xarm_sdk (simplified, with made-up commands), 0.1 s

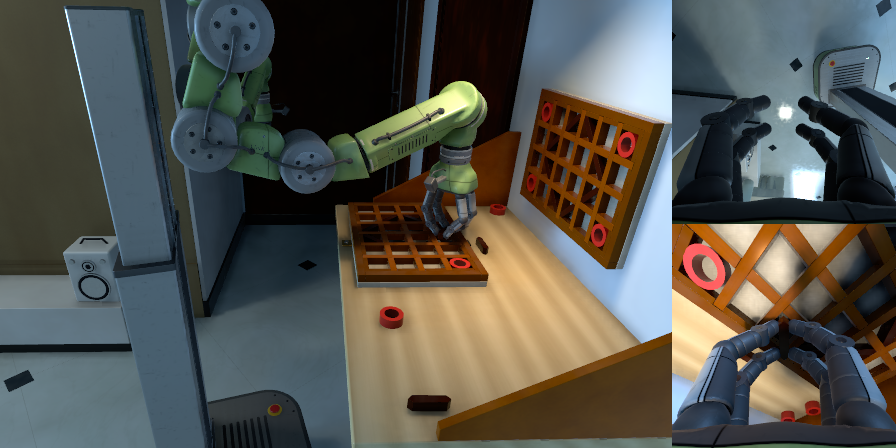R 489 -212 51, 3 3 -100, -50 87 1, 7, tips 18 -11 146, 18 12 147, -18 11 146, -18 -12 146. L 205 480 57, 1 0 -100, -18 -98 0, 30, tips 18 23 147, 18 -23 147, -18 -23 147, -18 23 147. Base. Camera 20 -927 445, 27 86 -43, 96 -29 1
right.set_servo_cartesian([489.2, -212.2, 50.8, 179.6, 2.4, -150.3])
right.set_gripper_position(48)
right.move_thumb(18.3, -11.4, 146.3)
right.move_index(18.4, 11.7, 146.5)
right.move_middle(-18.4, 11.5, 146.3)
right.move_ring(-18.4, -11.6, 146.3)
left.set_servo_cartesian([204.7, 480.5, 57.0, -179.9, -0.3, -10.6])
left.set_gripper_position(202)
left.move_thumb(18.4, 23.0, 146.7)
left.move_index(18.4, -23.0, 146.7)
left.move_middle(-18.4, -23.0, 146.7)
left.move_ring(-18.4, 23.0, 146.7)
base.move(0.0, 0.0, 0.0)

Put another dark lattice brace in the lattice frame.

right.set_servo_cartesian([488.3, -212.8, 47.2, 179.6, 2.3, -150.3])
right.set_gripper_position(0)
right.move_thumb(18.3, -2.5, 142.7)
right.move_index(18.4, -0.1, 141.9)
right.move_middle(-18.4, -0.8, 141.0)
right.move_ring(-18.4, 1.6, 140.9)
left.set_servo_cartesian([204.4, 480.7, 57.0, -179.9, -0.4, -10.6])
left.set_gripper_position(201)
left.move_thumb(18.4, 22.7, 146.9)
left.move_index(18.4, -22.6, 146.9)
left.move_middle(-18.4, -22.6, 146.9)
left.move_ring(-18.4, 22.6, 146.9)
base.move(0.0, 0.1, 0.0)
